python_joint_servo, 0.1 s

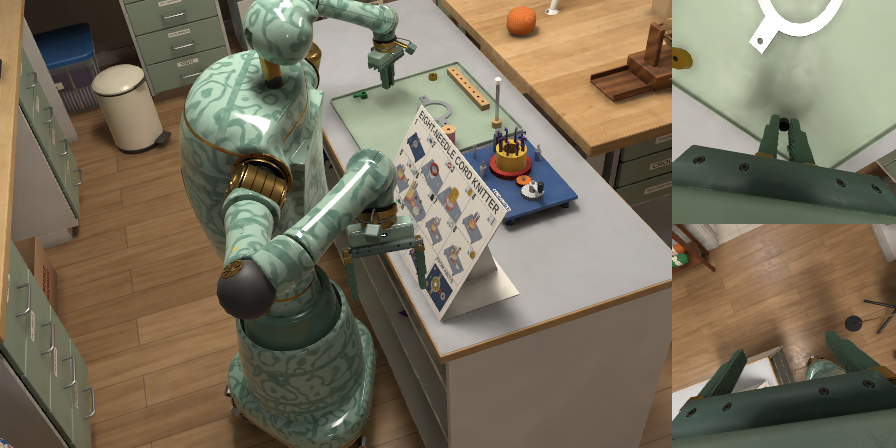R joints 156 77 -125 137 -146 147 -113, 344 -399 283, 10 -41 -91, -96 -26 1, 110. L joints 82 112 -97 103 113 -78 -23, 246 619 61, 0 1 -100, -58 -81 0, 14. Torso joints 283. Base. Camera 482 -1248 1241, -18 71 -68, 98 13 -12
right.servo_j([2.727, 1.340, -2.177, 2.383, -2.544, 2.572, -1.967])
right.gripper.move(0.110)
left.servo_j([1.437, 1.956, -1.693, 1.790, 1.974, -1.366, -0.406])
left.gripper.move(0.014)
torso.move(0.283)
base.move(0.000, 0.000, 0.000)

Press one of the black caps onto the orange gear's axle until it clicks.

right.servo_j([2.727, 1.341, -2.176, 2.383, -2.544, 2.571, -1.967])
left.servo_j([1.406, 1.904, -1.570, 1.900, 1.994, -1.467, -0.256])
left.gripper.move(0.008)
